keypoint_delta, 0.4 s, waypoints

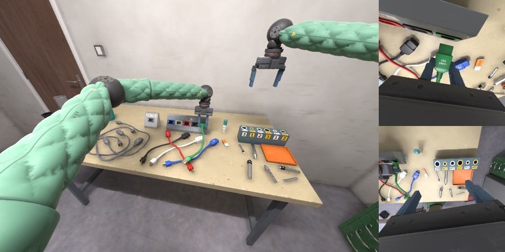R 369 171 642, 0 100 0, 100 0 -1, 110. L 85 447 693, -5 97 -25, 98 0 -19, 34. Camera 543, 0 55 84, 100 0 0

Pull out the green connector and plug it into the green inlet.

R500500499 L501502503490499502510499498
